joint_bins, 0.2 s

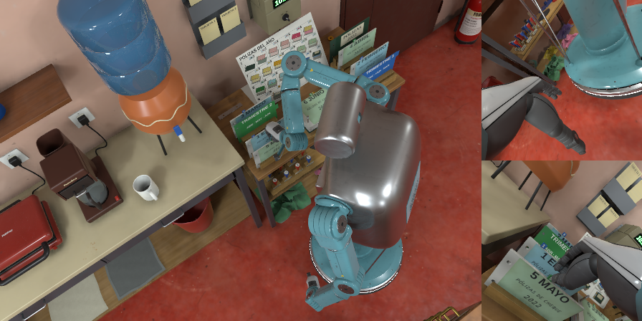R joints 113 11 -119 129 56 -111 151, 442 -113 902, 26 -16 -95, 80 -51 31, 7, tips 15 36 124, 21 58 126, 4 58 125. L joints -17 14 8 52 83 -39 -127, 104 322 406, -8 12 -99, -57 81 14, 96, tips 15 12 123, 21 -106 124, 4 -106 125. Torso joints 241. Base. Camera -28 645 2327, 33 -37 -87, -90 -41 -17

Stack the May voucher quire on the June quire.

123 127 124 125 123 129 130 20 128 128 128 128 128 128 128 128 128 128 128 128 128 128 128 128 255 128 128 128 128 128 128 128 128 128 128 128 128 128
